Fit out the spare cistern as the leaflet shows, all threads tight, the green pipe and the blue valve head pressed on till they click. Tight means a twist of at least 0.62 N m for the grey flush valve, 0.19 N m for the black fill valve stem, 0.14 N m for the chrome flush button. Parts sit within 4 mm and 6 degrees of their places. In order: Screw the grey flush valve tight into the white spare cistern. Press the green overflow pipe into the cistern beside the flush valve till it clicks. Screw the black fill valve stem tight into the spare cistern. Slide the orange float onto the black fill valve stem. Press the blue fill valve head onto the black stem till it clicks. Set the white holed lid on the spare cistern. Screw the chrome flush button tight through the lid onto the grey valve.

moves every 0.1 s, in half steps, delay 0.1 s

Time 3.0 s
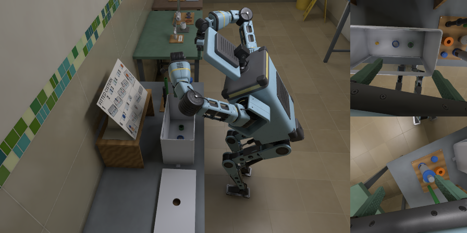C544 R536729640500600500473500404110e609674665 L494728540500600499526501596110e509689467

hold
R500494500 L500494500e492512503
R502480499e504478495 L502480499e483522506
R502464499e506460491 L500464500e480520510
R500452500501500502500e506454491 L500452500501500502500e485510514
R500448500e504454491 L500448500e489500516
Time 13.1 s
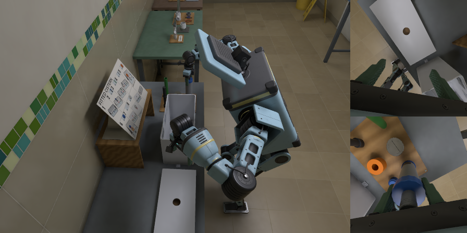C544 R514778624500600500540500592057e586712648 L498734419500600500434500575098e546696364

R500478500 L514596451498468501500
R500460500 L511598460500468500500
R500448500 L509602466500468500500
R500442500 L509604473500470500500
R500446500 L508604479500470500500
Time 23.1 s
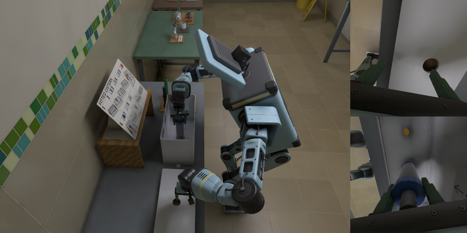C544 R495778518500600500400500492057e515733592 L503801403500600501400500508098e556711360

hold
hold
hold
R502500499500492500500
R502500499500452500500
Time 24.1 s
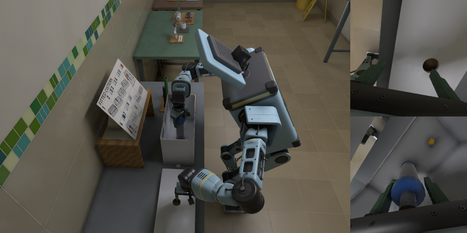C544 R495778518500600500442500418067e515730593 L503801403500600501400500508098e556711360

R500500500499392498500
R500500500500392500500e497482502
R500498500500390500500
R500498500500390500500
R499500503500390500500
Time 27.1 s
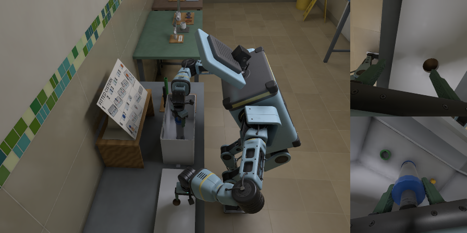C544 R495778518500600500554500416057e513723594 L503801403500600501400500508098e556711360

R500502500500608500500
R500502500500610500500e503512501
R500502500500612500500
R500502500500608500500
R500502500500610500500
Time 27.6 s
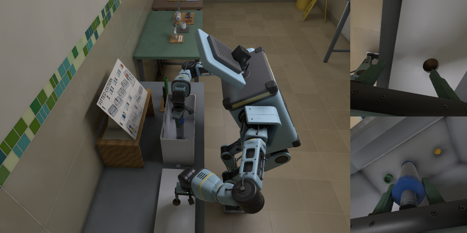C544 R495778518500600500455500411057e514727593 L503801403500600501400500508098e556711360

R500502500500610500500e503516498
R500502500500610500500
R500502500500604500500
R500502500500566500500
R500502500500530500500
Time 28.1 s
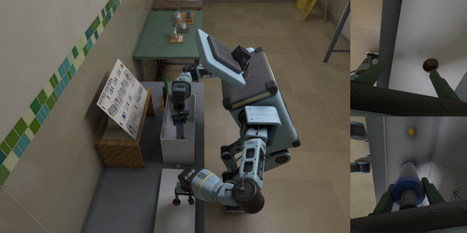C544 R495779518500600500401500484057e515733593 L503801403500600501400500508098e556711360

hold
hold
R498502501499512498512
hold
R500500500
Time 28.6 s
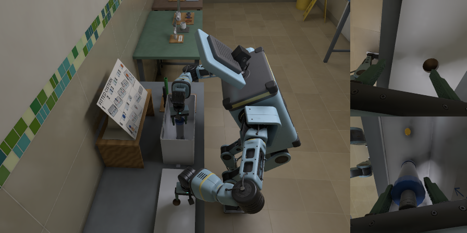C544 R495779518501600500401501488070e516733592 L503801403500600501400500508098e556711360

hold
R502496499
R502474499
R500446500
R500422500e485450498
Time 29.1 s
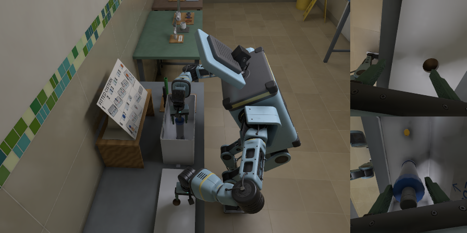C544 R495775518501600500400501491070e515733592 L503801403500600501400500508098e556711360

R499410506500498500496e483420506
R493420535500490500500e496408535
R485444568500480500492e516430563
R480466590500476500500
R477482599500474500496
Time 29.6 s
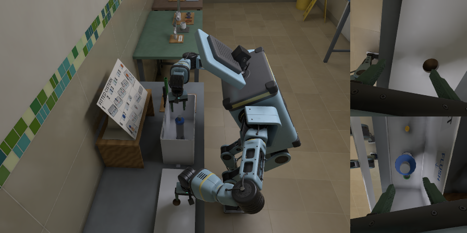C544 R493755528500600500402500481062e514714600 L503801403500600501400500508098e556711360

R477490604500474500500
R477494604500474500496
R476496602502474499500
R476496602502476499496
R477498604500474500500e550490554
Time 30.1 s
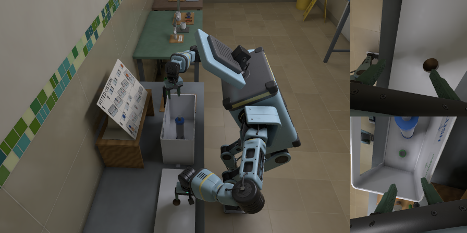C544 R487753557501600500409500458050e526713619 L503801403500600501400500508098e556711360

R477500604500474500500
R477500604501474502500
R476502602501474502500
R474502603500474500500
R476504602500474500500
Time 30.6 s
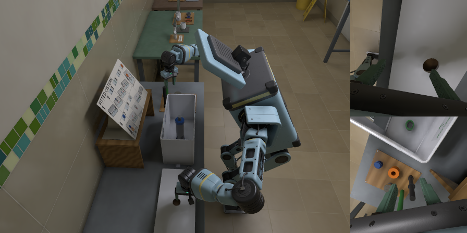C544 R480753585500600500422500437050e539712631 L503801403500600501400500508098e556711360

R477506604502474499500e529494520
R478508601503474501500e524494516
R476514602501474502500e520494513
R477520599500474500500e511500507
R478526594500476500500
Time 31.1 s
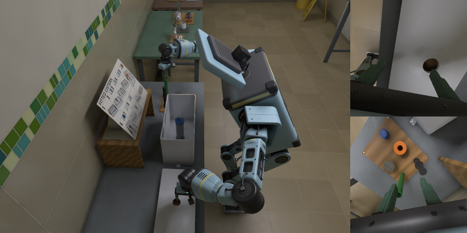C544 R474756614500600500440500420050e546711636 L503801403500600501400500508098e556711360

R481534580501476502500
R486540553501476502500
R492538529502478499500
R496524512502486499500
R499508503501496502500
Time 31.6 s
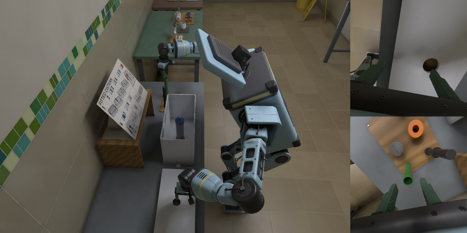C544 R470765629501600500457500410050e547713636 L503801403500600501400500508098e556711360

hold
hold
R500518500
R502536499500498500500
R502546499
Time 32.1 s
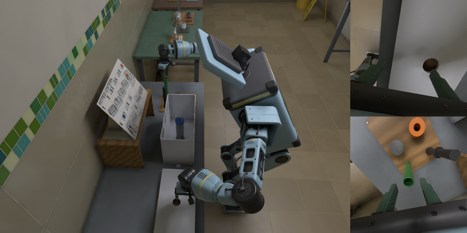C544 R470768630500600501459501409050e547714636 L503801403500600501400500508098e556711360

R500548500
R500542500
R500530500
R500516500
hold
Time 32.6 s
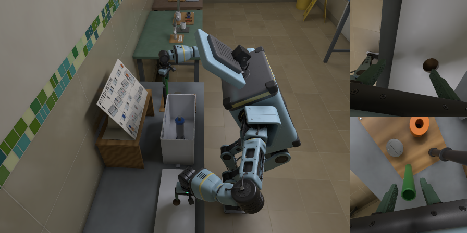C544 R470779630500600500460500408050e547719636 L503801403500600501400500508098e556711360

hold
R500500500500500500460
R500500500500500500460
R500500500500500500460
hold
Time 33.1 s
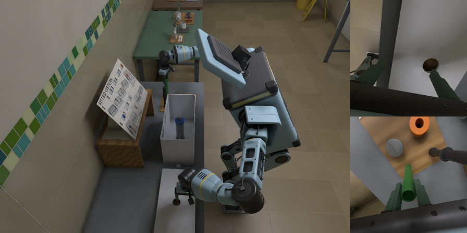C544 R470779630500600500460500408025e547719636 L503801403500600501400500508098e556711360

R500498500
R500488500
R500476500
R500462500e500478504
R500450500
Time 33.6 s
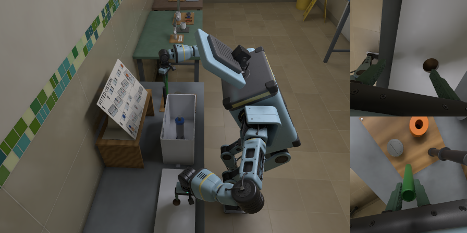C544 R470776630500600500460500408025e547718636 L503801403500600501400500508098e556711360

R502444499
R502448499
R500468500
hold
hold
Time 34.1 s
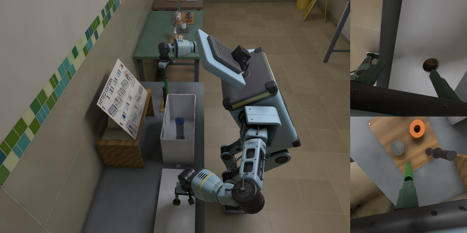C544 R471764630500600500460500408000e547713637 L503801403500600501400500508098e556711360

hold
R500500500
R500500500500500500540
R500500500500500500540
R500500500500500500540
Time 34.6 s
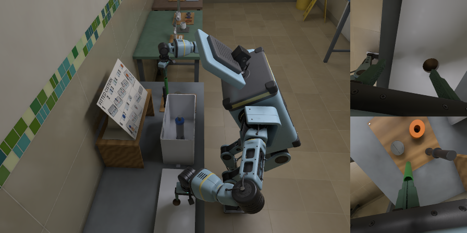C544 R470764630500600500460500408008e547713637 L503801403500600501400500508098e556711360

R500500500500500500533
hold
hold
hold
hold
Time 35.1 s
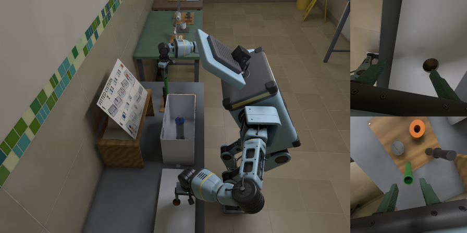C544 R470764630500600500460500408048e547713637 L503801403500600501400500508098e556711360

R500520500
R501540502500498500500
R501552502
R500554500
R500548500
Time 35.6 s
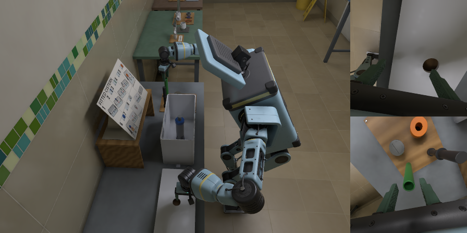C544 R471773630500600500461500408048e548716637 L503801403500600501400500508098e556711360

R500534500
R500518500
hold
hold
R500500500500500500460
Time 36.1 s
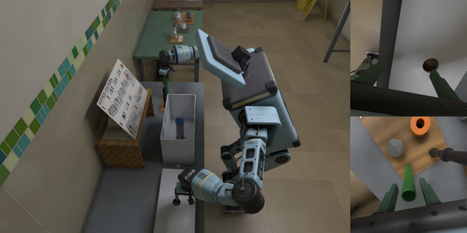C544 R471779630500600500461500408048e547719636 L503801403500600501400500508098e556711360

R500500500500500500460
R500500500500500500460
R500500500500500500466
hold
hold
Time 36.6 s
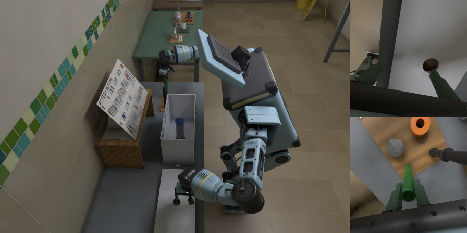C544 R471779630500600500461500408025e547719636 L503801403500600501400500508098e556711360

R500498500
R500488500
R500476500
R500462500
R500450500
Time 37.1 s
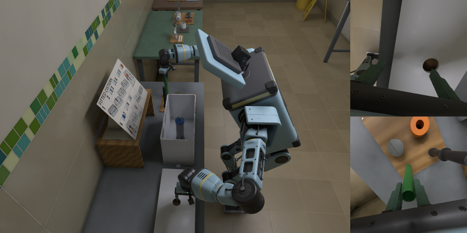C544 R471776630500600500461500408025e548718636 L503801403500600501400500508098e556711360

R502444499
R502448499e499474503
R500468500e498482501
R500490500
hold
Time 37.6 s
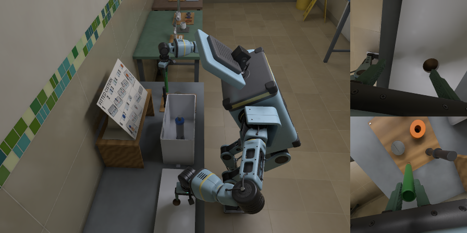C544 R471764630500600500461500408025e548713637 L503801403500600501400500508098e556711360

hold
R499472498500486500500
R501440497500472500500
R503416493500466500500
R505402490500462500500
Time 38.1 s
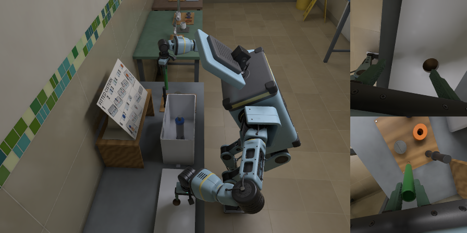C544 R471755630500600500473500404025e547711637 L503801403500600501400500508098e556711360

R508396479500462500500
R511398468500462500500e490460492
R513402457500462500500e490452492
R517408445500462500500e495442491 Le500504500
R522424430501462497500e501442490
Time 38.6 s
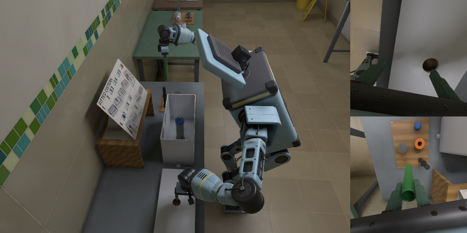C544 R473728621500600500510500400025e545700635 L503801403500600500400500508098e556711360

R527432418500462500500e503436489
R529450407500462500500e504442488
R532464403499462498500e498456485
R531478398499462498500e489472483
R530488397499462498500e480482479
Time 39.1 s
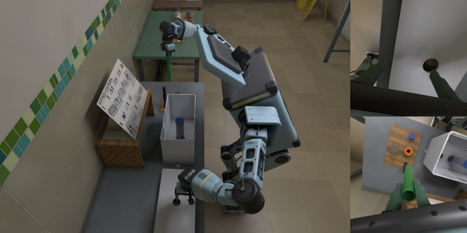C544 R481713597500600501545501411025e545685632 L503801403500600501400500508098e556711360

R532496396500462500500e477488479
R532500396498464501500e473490475
R532508396497464499500e469488470
R530516397499462498500
R527534403500462500500
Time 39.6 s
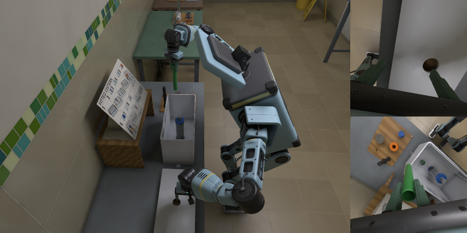C544 R490713568500600500574500432025e538681625 L503801403500600501400500508098e556711360

R526556413500462500500
R521576431498462501500
R516590443497462499500
R511598458499462498500e477538489
R508604471500462500500
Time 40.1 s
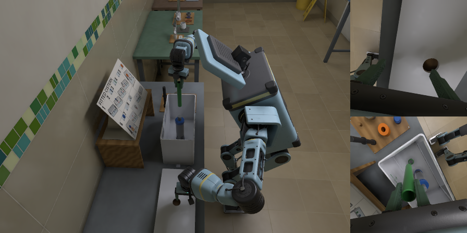C544 R496732547501600500593499464025e528687617 L503801403500600501400500508098e556711360

R506600482500464500500
R503596489500464500500
R500578496500466500500
R500554500500470500500
R500528500500482500500
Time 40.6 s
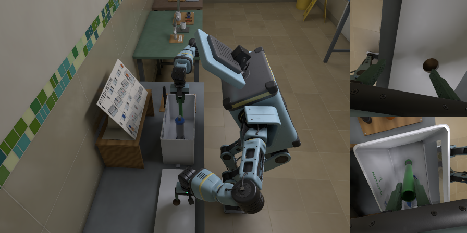C544 R497757544501600500600499497025e524699616 L503801403500600501400500508098e556711360

R500508500
hold
hold
R500526500
R499550498
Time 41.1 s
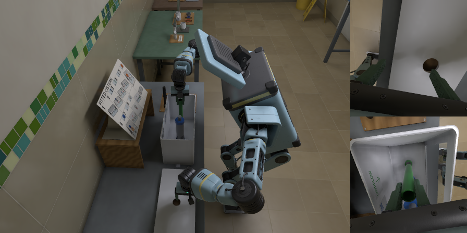C544 R497760543500600500600500502025e524702616 L503801403500600501400500508098e556711360

R499560498
R500556500
R500540500
R500522500
R500514500
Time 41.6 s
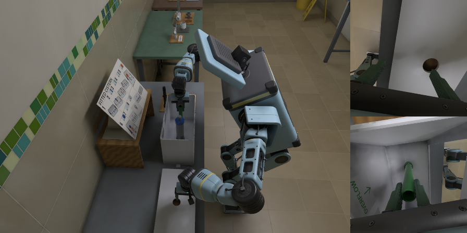C544 R497773543501600500600499502025e523709615 L503801403500600501400500508098e556711360

R500512500
hold
hold
R500500500
hold
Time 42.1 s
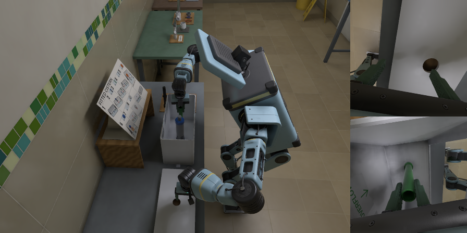C544 R497775543501600500600499502025e523711615 L503801403500600501400500508098e556711360

R500502500
R500510500
R500518500
R500522500
R500524500
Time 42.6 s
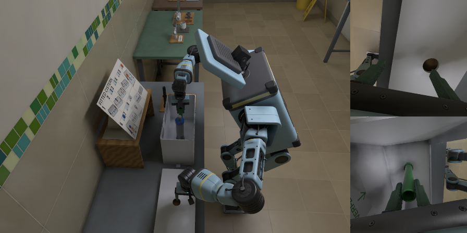C544 R497778543501600500600499502025e523712615 L503801403500600501400500508098e556711360

R500524500
R501532502
R499532503498500501500
hold
hold
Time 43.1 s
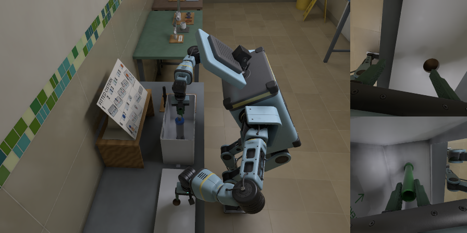C544 R497779543500600500600500503025e523713615 L503801403500600501400500508098e556711360

hold
R500514500500500500500
R500500500
R500496500
hold
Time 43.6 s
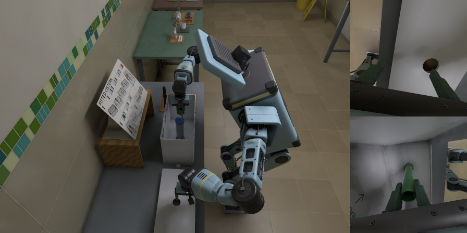C544 R497779543500600500600500503025e524713615 L503801403500600501400500508098e556711360

hold
hold
R500496500500500500513
hold
hold
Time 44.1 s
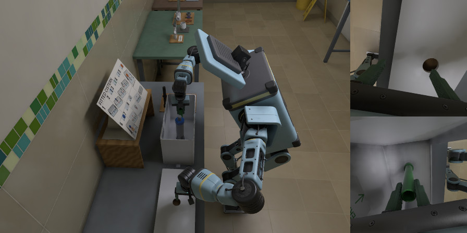C544 R497779543500600500600500503032e524713616 L503801403500600501400500508098e556711360

R500500500
R500496500
R500474500
R500448500500498500500e499468503
R497424507500484500500e503454505
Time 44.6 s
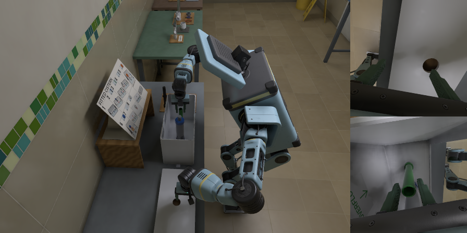C544 R497775543500600500600500503038e524712616 L503801403500600501400500508098e556711360

R493412516502470499503
R482416539500464500500
R471434563500462500500
R461452581500460500500
R456470588500460500503
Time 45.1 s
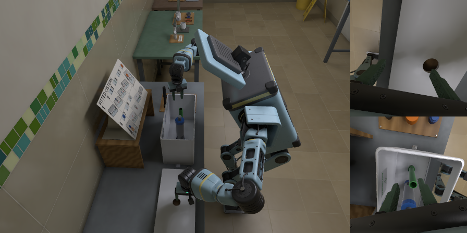C544 R492754554500600500595500532041e528701621 L503801403500600501400500508098e556711360

R454484592500460500500e534496533
R455494594502458499500e532496529
R454500597502458499500
R453506595501460502500
R452514593501460502500
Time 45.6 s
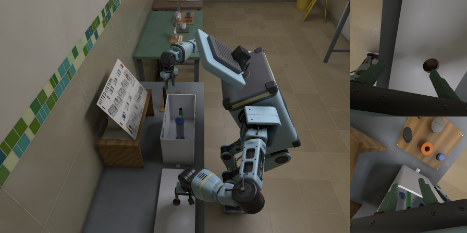C544 R481751577501600500578499563044e537701629 L503801403500600501400500508098e556711360

R455526591500458500500
R460540579500460500500
R466550563501462502500e501516502
R479552539501462502500e500512500
R490548518501466502500
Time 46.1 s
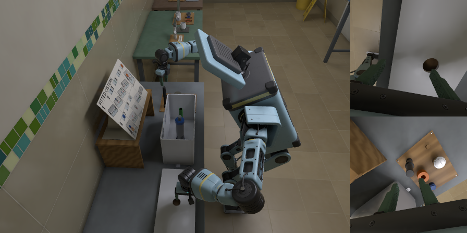C544 R469761601501600500546500589044e540705632 L503801403500600501400500508098e556711360

R496528505501480502500
hold
R500498500
hold
hold
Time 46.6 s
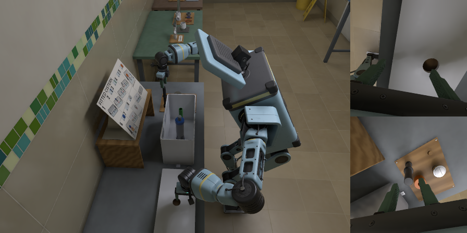C544 R468766602500600500535500594044e540707632 L503801403500600501400500508098e556711360

hold
R500528500500498500500
R500552500
R500558500
R500546500
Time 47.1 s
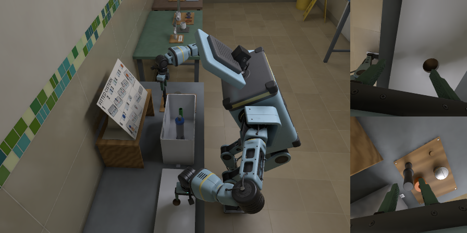C544 R468773602500600500534500594044e539710632 L503801403500600501400500508098e556711360

R502526499
hold
hold
R498500501500500500460
R498500501500500500460
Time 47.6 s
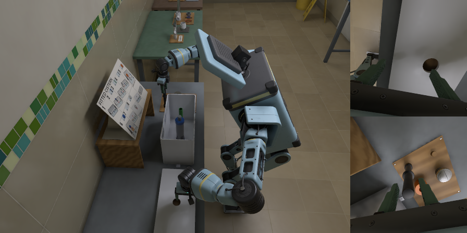C544 R468778602500600500534500594044e539712631 L503801403500600501400500508098e556711360

R499500498500500500461
hold
R500498500
R500488500
R500476500
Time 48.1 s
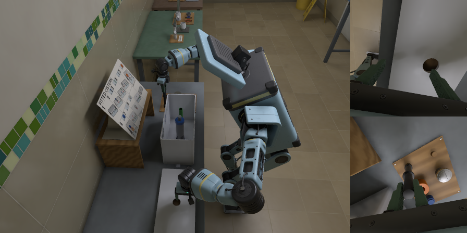C544 R468777602500600500534499594021e539712631 L503801403500600501400500508098e556711360

R500462500
R502450499
R502444499e501472502
R500448500
R501468502
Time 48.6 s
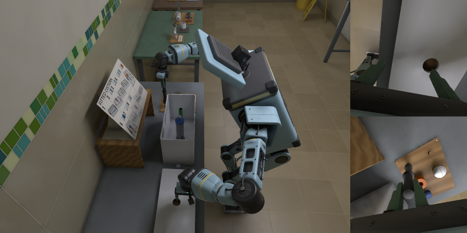C544 R468765602500600500534500594021e540708632 L503801403500600501400500508098e556711360

R500490500
R500500500
hold
R500496500500498500500
R500472500500490500500
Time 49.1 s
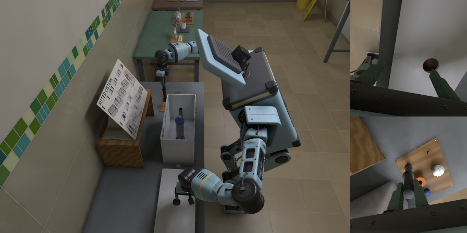C544 R468763602500600500534499594021e540706632 L503801403500600501400500508098e556711360

R500444500500482500500
R500418500500478500500
R502402499500476500500
R502392499500476500500e496454490 Le500502500
R502392499500476500500e492450486
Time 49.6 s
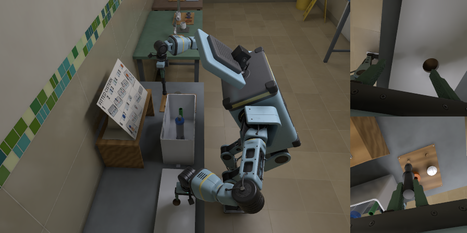C544 R468743602500600500516500599021e539700631 L503801403500600501400500508098e556711360

R500390500500474500500e492452484
R501392497500474500500
R505404478500476500500e491452477
R510422456500476500500e492452476
R516454427500476500500e491464477
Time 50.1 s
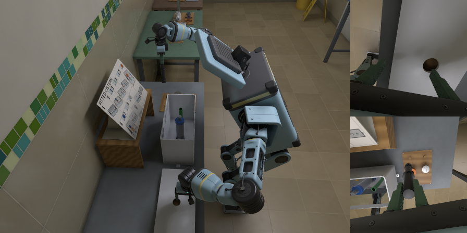C544 R469714599500600500492500600021e537687626 L503801403500600501400500508098e556711360

R520486403500476500500e484482477
R523500392500474500500e477492474
R524502394500474500500e475492471
R524500394500476500500e471492464
R522500395499476498500e469490458
